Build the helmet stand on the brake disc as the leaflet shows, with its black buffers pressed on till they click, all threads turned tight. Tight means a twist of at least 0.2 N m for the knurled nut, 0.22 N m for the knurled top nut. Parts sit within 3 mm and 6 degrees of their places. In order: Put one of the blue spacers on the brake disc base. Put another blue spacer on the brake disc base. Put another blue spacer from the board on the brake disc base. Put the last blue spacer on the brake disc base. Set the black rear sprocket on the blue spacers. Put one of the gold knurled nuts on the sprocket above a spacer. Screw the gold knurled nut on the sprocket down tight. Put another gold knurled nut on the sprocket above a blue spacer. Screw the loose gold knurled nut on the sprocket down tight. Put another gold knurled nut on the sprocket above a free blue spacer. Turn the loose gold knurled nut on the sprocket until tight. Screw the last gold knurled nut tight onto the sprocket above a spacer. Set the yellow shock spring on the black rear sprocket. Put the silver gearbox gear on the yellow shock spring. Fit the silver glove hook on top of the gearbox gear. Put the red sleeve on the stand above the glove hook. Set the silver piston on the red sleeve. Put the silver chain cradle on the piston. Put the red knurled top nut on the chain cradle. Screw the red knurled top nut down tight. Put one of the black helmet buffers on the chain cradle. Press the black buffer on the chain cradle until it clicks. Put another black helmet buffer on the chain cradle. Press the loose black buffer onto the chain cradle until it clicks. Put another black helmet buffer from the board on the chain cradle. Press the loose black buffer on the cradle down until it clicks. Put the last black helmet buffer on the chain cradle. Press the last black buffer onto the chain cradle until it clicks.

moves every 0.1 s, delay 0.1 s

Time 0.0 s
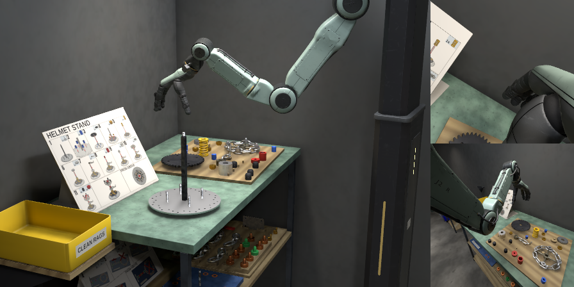C515 R459626827500600500413500549115t519487648i527625649m505626650r484626645e562612810

hold
Rm500498500
Ri497500500m500477498r500488501
Ri495500500m501448482r500451492
Ri493500499m502436455r502430465
Rm502453450r503440438
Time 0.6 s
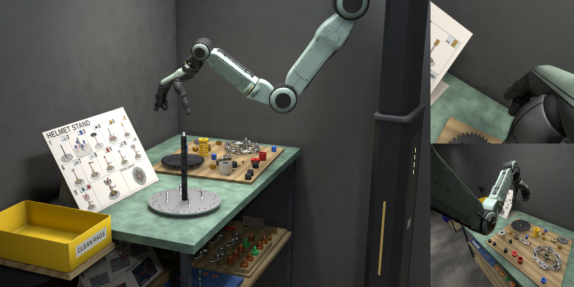C515 R459626827500600500413500549099t519487648i524624649m506586640r483592643e562612810

Rm502480464r504472445
hold
Rm500498492r500500491
Ri500501500m500500494
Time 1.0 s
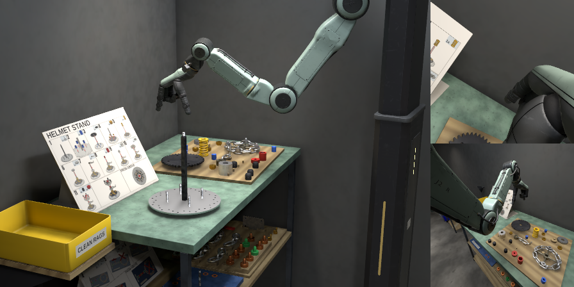C515 R459626827500600500413500549081t520487647i520621650m508553595r487548581e562612810

R501506507501498500500t500503501i500497500m500500496
R504516517502496500500t500507501i500494500
R506527526503494499500t500510501i500491500
R508535532504492499500t500511500i500490500
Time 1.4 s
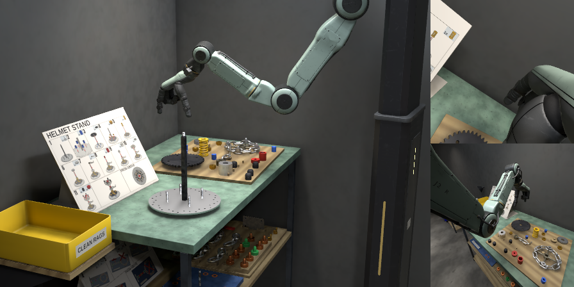C515 R460631832500600502411499546073t520492649i520616650m508553590r487548580e563613811

R508538534505491499500t500510500i500490500
R509540535505491499500t500510500i500489500
R508539534505491500500t500511500i500489500
R508540534505491501500t500511500i500489500
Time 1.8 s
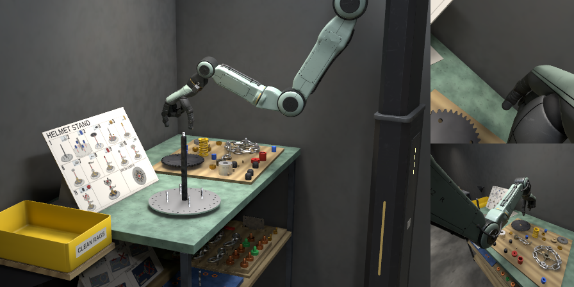C515 R464648848502600509406499533053t520505649i520602650m508553590r487548580e571617816

R509540534505491501500t500511500i500489500
R510539534505491501500t500510500i500489500
R509536529504492501500t500510500i500489500
R507532519503495501500t500510500i500495500
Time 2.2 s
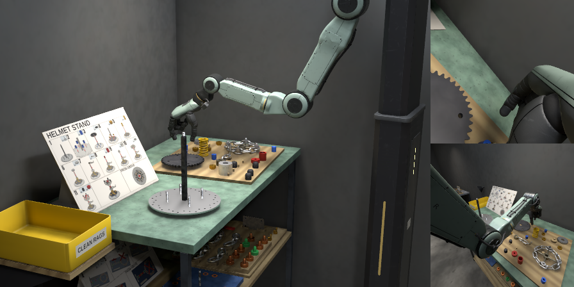C515 R467665863499599516402496519033t520518649i520588650m508552590r487548580e577619820

R503522510502497501500t500510500i500495500
R501509503t500499500i500498500
R500501500t501508498i502486497m500500498r500500498
Rt500501500i500498500m500500501r500500499
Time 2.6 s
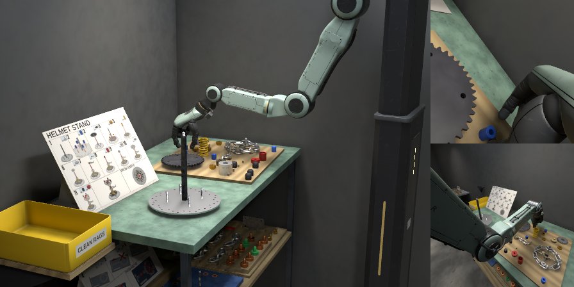C515 R468672867498598518401495515023t520526649i520583650m508552590r487548580e579620821

Rt500504500m500500501
R500501500i499502501m500500501
R501507500t501514497i502486496m500500497r500500498
R501512501t500501500i500499500m500500499r500500501
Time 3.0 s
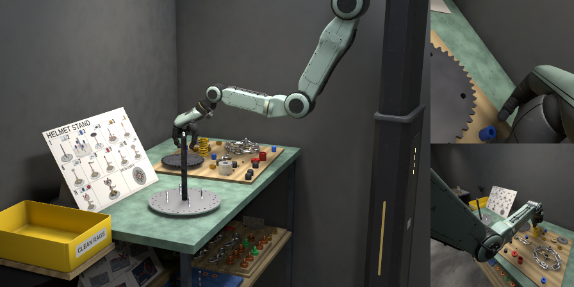C515 R468673867498598518401495515016t520530649i521579650m508552590r487548579e579620821

R501514501t500501501i500500501m500500501r500500501
R500512500t499499501i499503502
R500507499t499503501i500497501m500500501
Rt499505500i500496500
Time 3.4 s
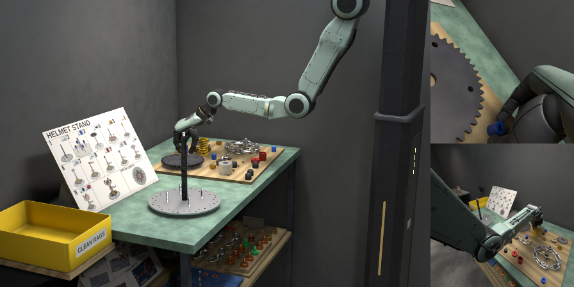C515 R469678867498598518401495516010t520534649i521575650m508552590r487548580e579620821

Rt500505500
Rt500504499i500496499m500500499
R500498500t501507498i502491498m500500497r500500498
R501486499t501511497i502487496m500499496r500500496
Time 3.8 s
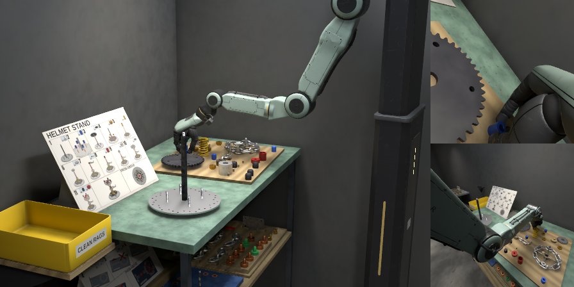C515 R469678867498598518401495515005t519538649i521573650m508552589r487548580e579620821

R502474493t501512497i502487496m500500496
R505474476500499500500t501513497m500500496r500500496
R510481459501498501500m500500496r500500497
R513487450t501512497i502489497m500500496r500500497
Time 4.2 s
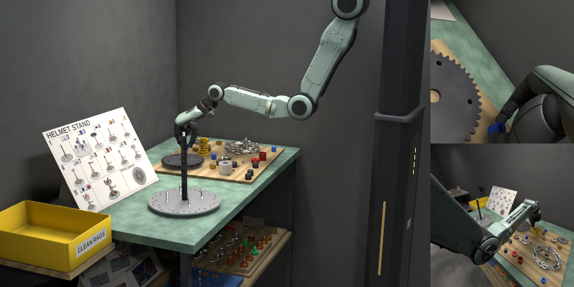C515 R470669860497598518401494514004t519539649i521571650m508552584r487548575e581621819

R513492447501498500500t501510497i502490497m500500496r500501497
R513495447501498500500t501508498i501492498m500500496r500501497
R514496448500498501500t501506498i501494498m500500496r500501497
R514496448t500504499i500495499m500501498r500501498
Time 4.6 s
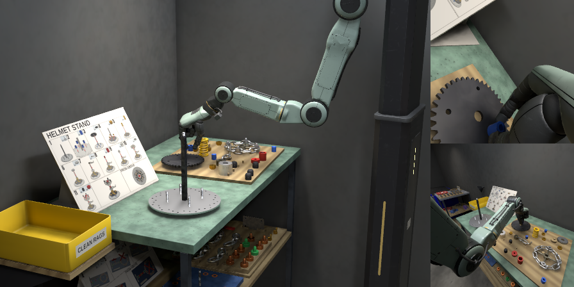C515 R476665837495598521401492512004t519539649i521572650m508552579r487549571e591625810

R515496448500499500500t500503499i500496499m500501500r500501500
R515497447500498500500t500505499i500495499m500500502
R514497447t501504499m500500503r500500502
R514497448500499500500i501496498
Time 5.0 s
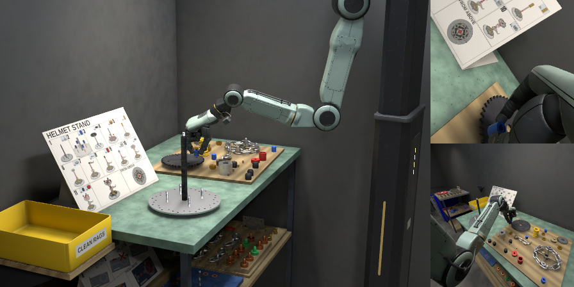C515 R483663814493598521401491510005t519538649i521572651m508553579r487550570e600627805

R514498448t501503499m500500502r500499502
R513498448500499499500t500503499i501497499m500500503r500499502
R513498448500498499500t500506499i501494499
R512498448t500511497i501490497m500500499r500501500
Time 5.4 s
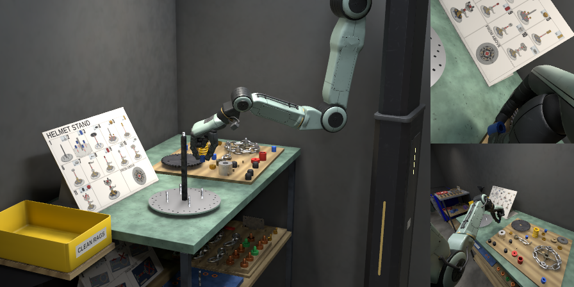C515 R489662791493597522401491508006t520538649i522572650m508553582r487549573e604628801

R511499447t501513497i502487496m500500497r500501497
R509500447499499500500i502488496m500500496
R508501446500499500500t501511497m500500496r500501497
R506502447i501490497r500501497
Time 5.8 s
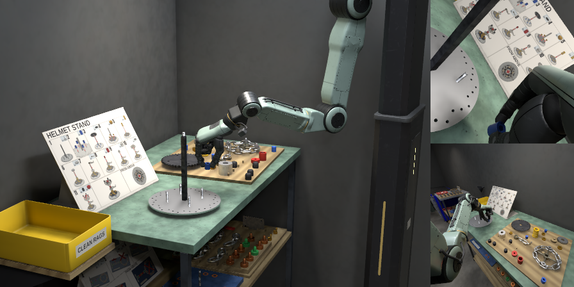C515 R493662768493597522401491507004t519539649i522571650m508553579r487550570e603628797

R504502446t501509497i501491497m500501497
R502502446500499499500t501508498
R500502447i501492498
R496502447t501510497i501491497
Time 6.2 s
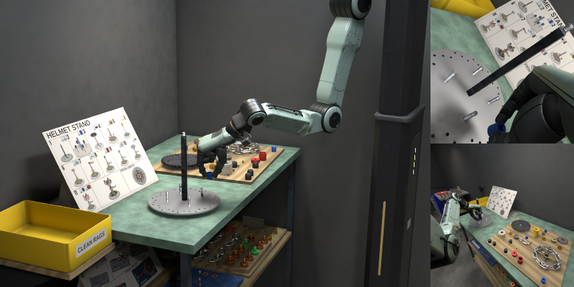C515 R495663744493597523401491506005t519538649i522571650m508554576r487551568e596625788

R490501449499500499500t501511497i501490497
R477498457498500498500t501510497
R467496468496501498500
R467501485496501498500
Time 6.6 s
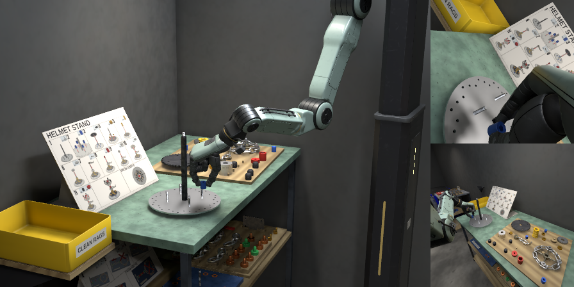C515 R488663723495597522400493507005t519539648i521571650m508554576r487551568e585619774

R473507500496500499500
R485506505
R495502504
R500500502
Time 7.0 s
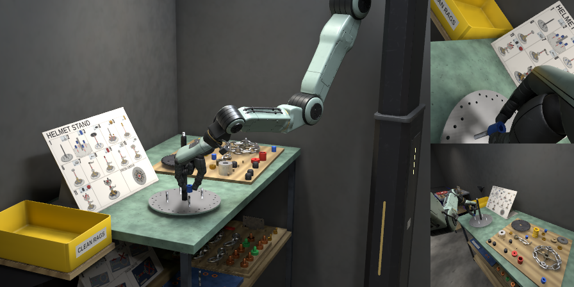C515 R479665721497598518400495508005t519539648i521571650m508554576r487551568e576613769

R500500501500500500500
R500501500t502511497i502489497r499501499
R499506500
R500511500
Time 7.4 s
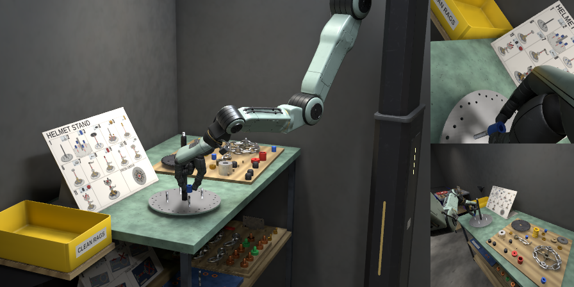C515 R479665721497598518400495508005t520539648i521571650m508554576r486552567e576614769

R500515500
R500518500t501507499i501493498
R500521500t500502499i500497499
R500521500t500499500i500501500
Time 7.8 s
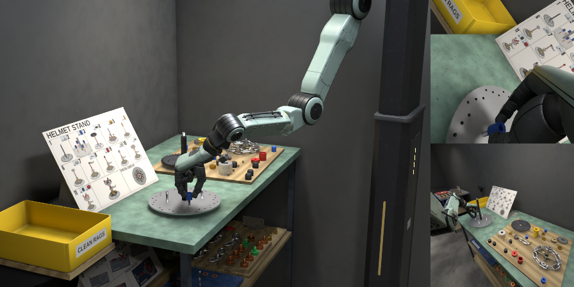C515 R479672721497598518400495508005t520538649i522571650m508554576r486552567e576613769

R501513500
Ri500501500
Rt500499500i500501500
Rt500497500i499503500
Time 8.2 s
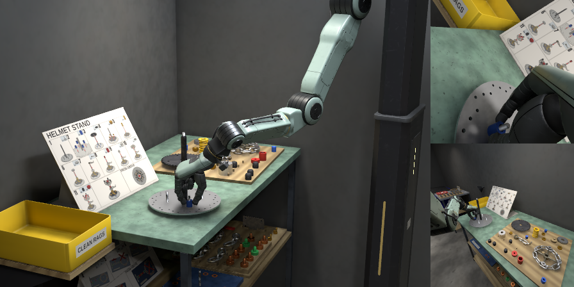C515 R479677721497598518400495508008t520537649i521573651m508554576r486552567e576613769

Rt500493500i499508499m500499503r500498504
Rt500494500m500500505r500499506
Rt500497500i499505500m500499509r501499506
Rm500499508r501499507
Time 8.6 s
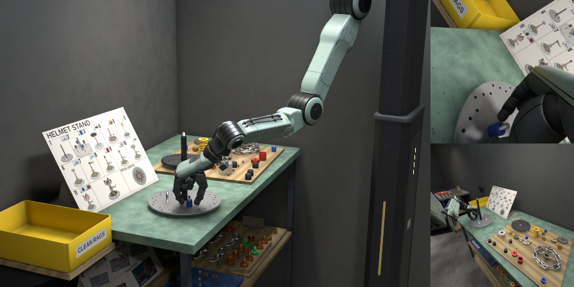C515 R479677721497598518400495508017t519531649i521581650m508553580r486551571e576613769

R503490499t500501500m499501505r500499506
R508476498501498501500i500499500m499500503r500498505
R517471500502495502500m500500503r500499503
R527475506502493502500m500499503
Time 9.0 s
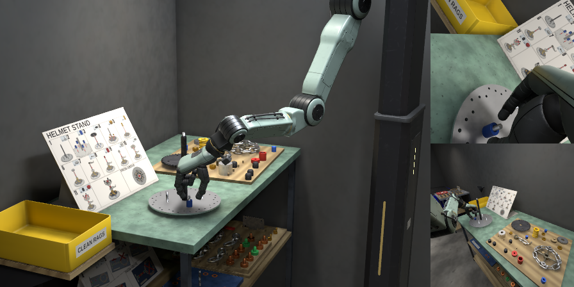C515 R481670721495598519400494505017t519532649i520582650m508553586r486549579e578614769

R531482516502491502500
R529488530502489502500
R524493541502488501500m500500501
R519496548501488500500
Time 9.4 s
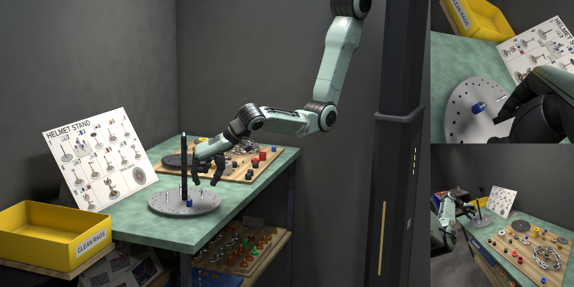C515 R493663730489597520401490490016t519532649i520581650m508552589r487549579e591622780

R514497552500489500500
R510498553500489500500
R508499553499489500500
R507500554499490500500
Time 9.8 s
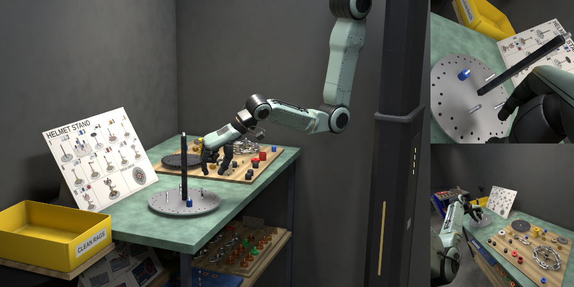C515 R499662752485597517404490473016t519532649i520581650m508552589r487549579e605628796

R505500553499491499500
R504500549498491499500
R503501547498491499500
R502501546498491499500
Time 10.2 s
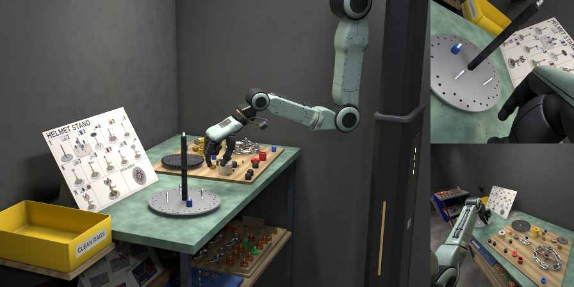C515 R501662774484598512409490459016t519532649i520581650m508552589r487549580e616629804

R501501545498492499500
R500502545498492498500
R499502546498491497500
R499502548498491497500
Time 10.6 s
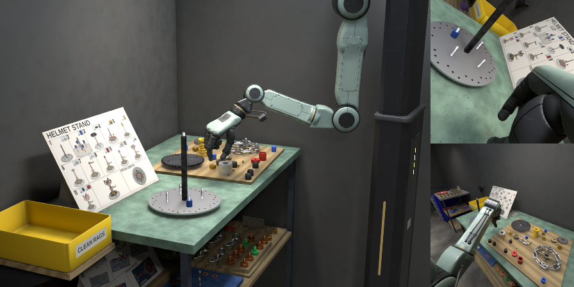C515 R501662794485599505415490448016t519532649i520581650m508552589r487549580e617629804

R498503550498490497500
R498503553498490497500
R497503554499490496500
R497504554499489496500
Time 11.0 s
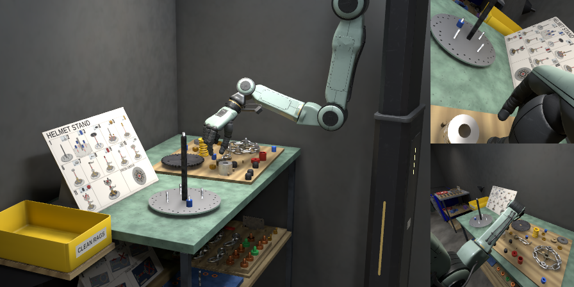C515 R501663816488599499424490436016t519532649i520581650m508552589r487549580e607628808

R496505553499489496500
R496506552500489496500
R496508551500489496500
R496511547501490496500
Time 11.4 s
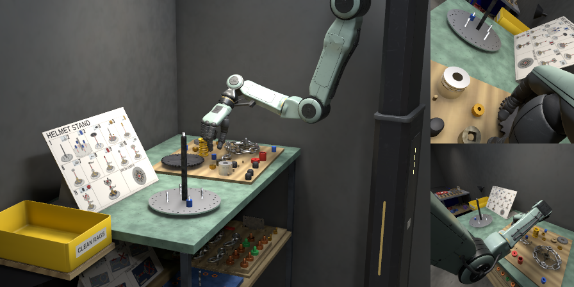C515 R500666840493600496435492424016t519532649i520581650m508552589r487549580e592625820

R497515536501492497500
R498515522501495498500
R499508509
hold
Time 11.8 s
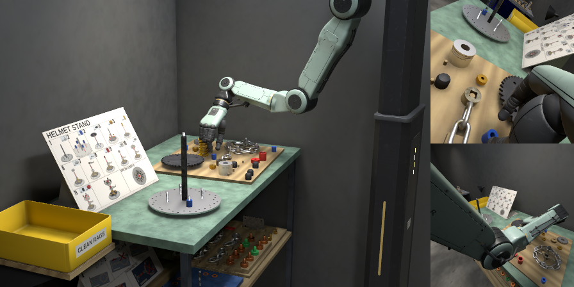C515 R499672853498600495443495418016t519532649i520581650m508552589r487549580e582618832

hold
R500500500
R500503501
R499509501
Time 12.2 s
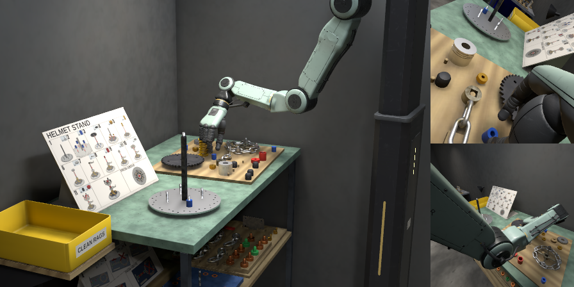C515 R499672853497600496443495418016t519532649i520581650m508552589r487549580e581618832

R499514501t500502500i500496500
R500515500t500505500i501494500
R501512500i501494500
Rt500504500i501494500
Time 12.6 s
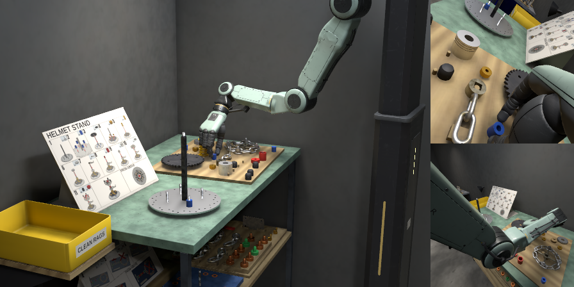C515 R498678854498600496443495418011t520535649i521577650m508552589r487549580e581618832

R500501500t500504500
Rt500504500
Rt500502499i500496499
R500495500t501505498i501492497m500500497r500500498
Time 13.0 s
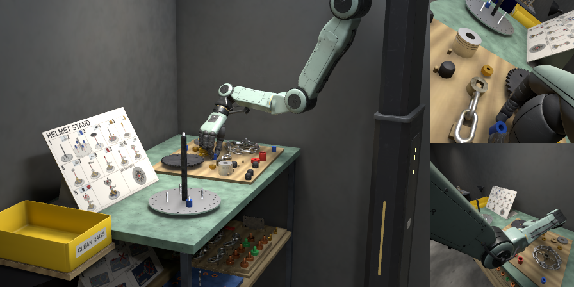C515 R498679854497600496443495418006t519538649i521574651m508552589r487549580e581618832

R499483499t501509497i502488496m500500496r500500496
R497475491500499500500t501511497
R491477474500498500500t501512497i501490497m500500496r500500496
R486484460499497500500t502512497i501489497m500500496r500500497
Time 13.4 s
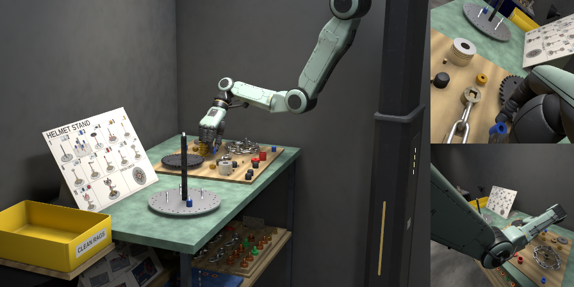C515 R497671851497600496444495417005t519538648i522571650m508552586r487549576e581618831

R484491453499497500500m500500496r500500497
R484496451500497499500m500500496r500501497
R484497452500497499500
R484496452499497500500m500500496r500501497
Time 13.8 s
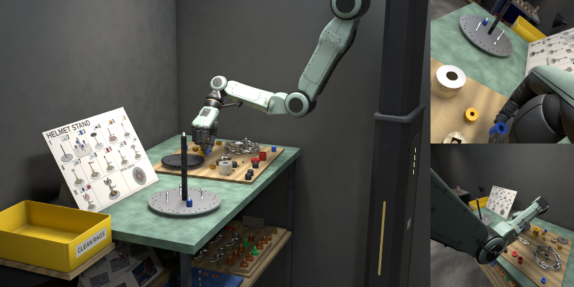C515 R490668830499600496448496415005t519538648i521571650m508552581r487549572e580620824

R484496452499497500500
R484497452499497500500m500501497r500501497
R483497452499497500500
R483497452500497500500
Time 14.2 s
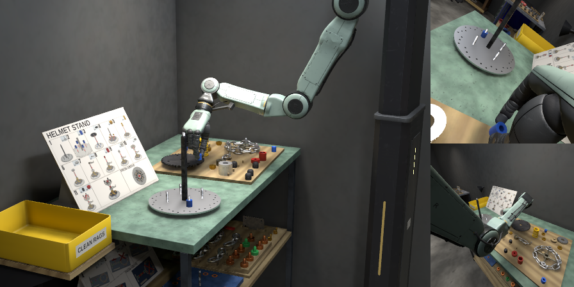C515 R483666809500600496452496412005t519538648i521571650m508553577r487550569e576619817

R483497453500497500500
R483497452499497501500
R482498452499497501500
R482499453499497500500
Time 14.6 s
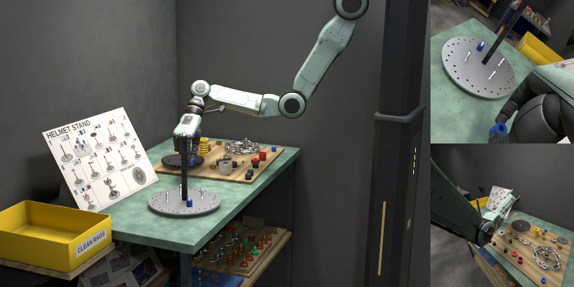C515 R476665788500600496456496410005t519538648i521571650m508553576r487551568e570617811

R482498453499497500500
R482498453499497500500
R483498453499497500500
R484497452499497501500
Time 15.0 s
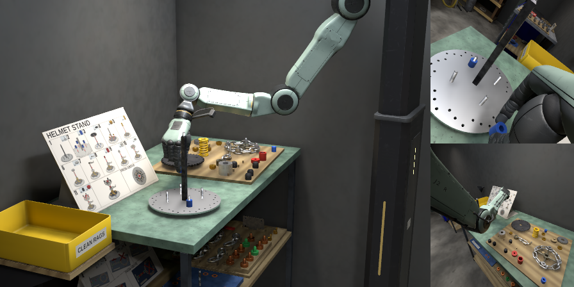C515 R468664767502600496461497408005t519538648i521571650m508553576r487551568e562612803

R486495451499497501500
R488494451500498501500
R490495451500498502500
R493499455500498502500
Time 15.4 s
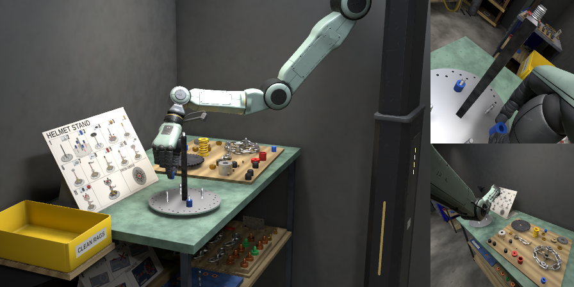C515 R462663745501600496464496407005t519538648i521571650m508553576r487551568e553606794

R495505466500498502500
R497509478
R499506491
R500501499499500501500
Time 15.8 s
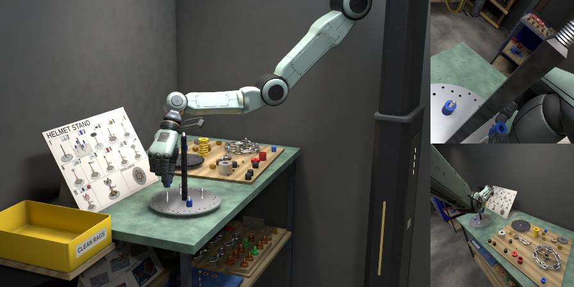C515 R461665731500600496467497406005t519538648i521571650m508553576r487551568e549600786

hold
hold
R500506500
R500512500
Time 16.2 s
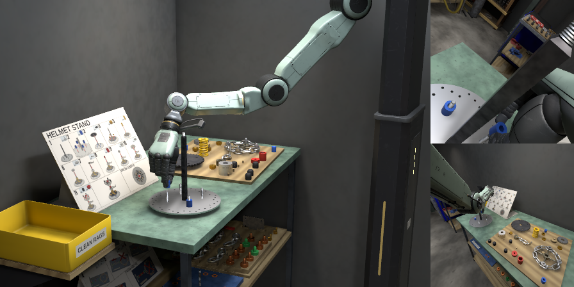C515 R460665731499600496467495406005t519538648i521571650m508553576r487551568e549601786

R500516501
R499517501t502509498i501492498r500501500
R500520500t501503499i501497499
R500521500t500499500i500500499r500499500
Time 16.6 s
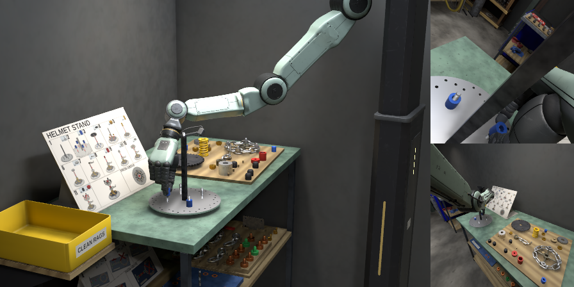C515 R460673731499600496467496406006t519538648i521571650m508553576r487551568e548599786

R501514500i500501500r500499500
Rt500499500
Rt500499500i500501500
Rt500497500i499502500
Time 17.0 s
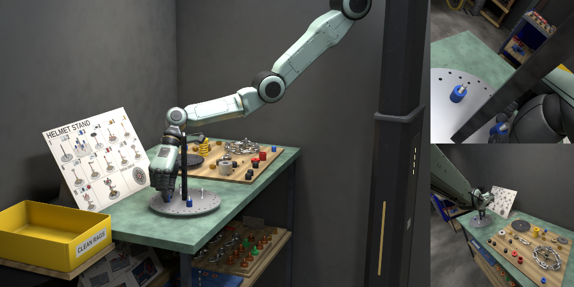C515 R460677731499600495467495406008t519536648i521573650m508553576r487550568e546598785

Rt500494500i499507500m500500502r500499503
Rt500495500m500497505r500499506
Rt500498500m500499508r500498509
Rm500500505r500499507
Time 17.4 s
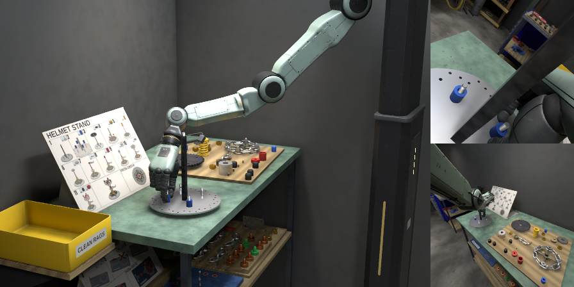C515 R461677731499600496467495406016t519531648i520579650m508552580r487549572e546598786

R499494503500501500500i500501500m500500503r500500505
R496482509500502500500m500500503r500500503
R493476518500503500500
R491479530500506500500m500500503
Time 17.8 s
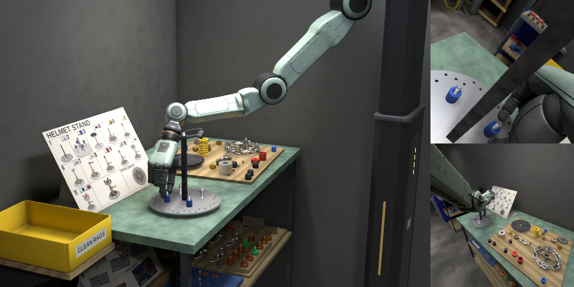C515 R459672734499600496465495406016t519531648i520581650m508552585r487548579e547599787

R491485541500508500500m500500503
R492491549499509500500
R494495551499509500500m500501502
R498497552500509499500
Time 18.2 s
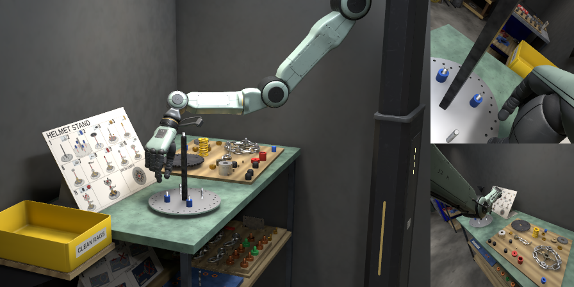C515 R455666753498600495454494412016t519531648i520581650m508551588r487548579e551604795

R501497552501509499500
R504498552501509500500
R505499552501509500500
R506500552501509499500
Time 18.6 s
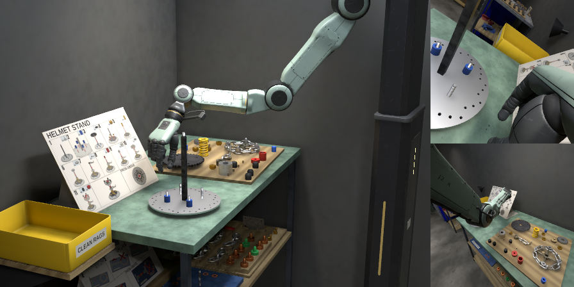C515 R456665776497600495442495419016t519531648i520581650m508552589r487548579e556609804

R506500552501509499500
R506500552500508500500
R507501552500508500500
R506501552501509500500
